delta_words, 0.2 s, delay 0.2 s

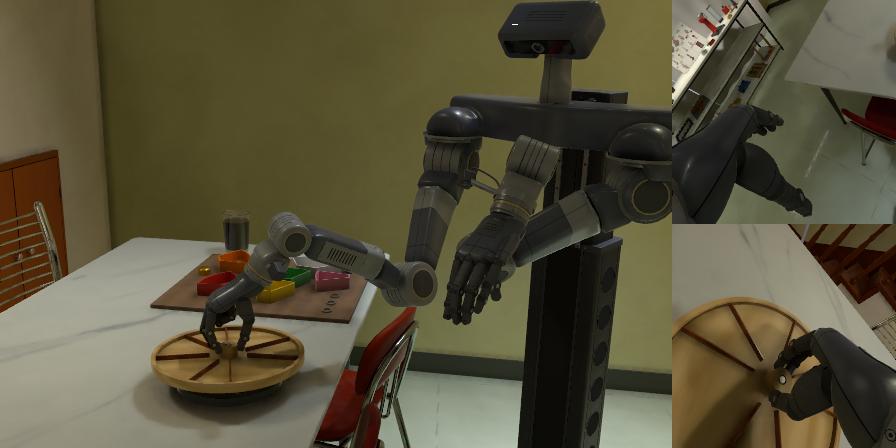R -194 551 1251, -1 100 0, -99 -1 -14, 24, tips 15 27 124, 24 65 125, 7 66 126, -10 43 56, -22 42 51. L 215 384 1033, 0 100 0, 71 0 71, 96, tips 15 12 123, 21 -106 124, 4 -106 125, -12 -107 122, -28 -104 102. Base. Camera 627, 0 25 97, 100 -1 0

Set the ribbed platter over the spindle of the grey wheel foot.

R down 8 close 15t503527491i498487495m500487495r500500500l500500500 L right 0 B500500500
